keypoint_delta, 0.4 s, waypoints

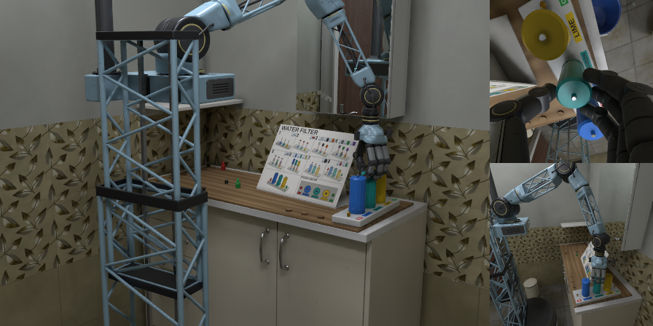R 443 465 2065, 0 100 0, 44 0 -90, 49, tips 0 -33 176, 30 25 176, 0 39 178, -30 25 177. Base. Camera 1493, 0 20 98, 100 0 0

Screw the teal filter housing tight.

R503501501549501488450500510t500516495i500497500m500481497r500497499 B500500500
